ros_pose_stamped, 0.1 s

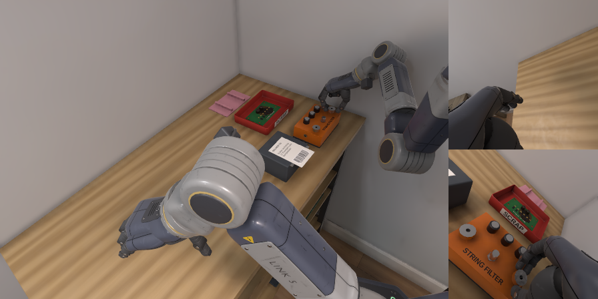R 282 -520 74, 0 0 -100, 97 -26 0, 23, tips 15 28 124, 24 66 125, 7 67 125, -10 42 58, -22 41 52. L 554 153 276, 0 0 -100, -100 0 0, 96, tips 15 12 123, 21 -106 124, 4 -106 125, -13 -107 122, -28 -104 102. Base. Camera 377 324 697, 25 -66 -71, -96 -27 -9
right_pose: {position: {x: 0.2817, y: -0.5200, z: 0.0740}, orientation: {x: 0.792, y: 0.610, z: 0.001, w: 0.001}}
right_gripper: {position: 0.0234}
right_thumb: {thumb_x: 0.0152, thumb_y: 0.0280, thumb_z: 0.1238}
right_index: {index_x: 0.0238, index_y: 0.0661, index_z: 0.1252}
right_middle: {middle_x: 0.0066, middle_y: 0.0667, middle_z: 0.1247}
right_ring: {ring_x: -0.0098, ring_y: 0.0415, ring_z: 0.0575}
right_little: {little_x: -0.0220, little_y: 0.0415, little_z: 0.0520}
left_pose: {position: {x: 0.5539, y: 0.1534, z: 0.2764}, orientation: {x: 0.707, y: -0.707, z: -0.001, w: 0.000}}
left_gripper: {position: 0.0960}
left_thumb: {thumb_x: 0.0150, thumb_y: 0.0120, thumb_z: 0.1231}
left_index: {index_x: 0.0211, index_y: -0.1057, index_z: 0.1242}
left_middle: {middle_x: 0.0040, middle_y: -0.1062, middle_z: 0.1253}
left_ring: {ring_x: -0.0126, ring_y: -0.1069, ring_z: 0.1215}
left_little: {little_x: -0.0282, little_y: -0.1044, little_z: 0.1022}
base: {forward: 0.0000, left: 0.0000, turn_left: 0.000}

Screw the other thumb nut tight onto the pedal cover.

right_pose: {position: {x: 0.2815, y: -0.5192, z: 0.0740}, orientation: {x: 0.790, y: 0.613, z: 0.000, w: -0.001}}
right_gripper: {position: 0.0244}
right_thumb: {thumb_x: 0.0150, thumb_y: 0.0278, thumb_z: 0.1238}
right_index: {index_x: 0.0238, index_y: 0.0671, index_z: 0.1251}
right_middle: {middle_x: 0.0066, middle_y: 0.0665, middle_z: 0.1246}
right_ring: {ring_x: -0.0098, ring_y: 0.0415, ring_z: 0.0615}
right_little: {little_x: -0.0210, little_y: 0.0395, little_z: 0.0560}
left_pose: {position: {x: 0.5534, y: 0.1537, z: 0.2765}, orientation: {x: 0.707, y: -0.707, z: -0.001, w: 0.000}}
base: {forward: -0.0001, left: 0.0000, turn_left: 0.000}
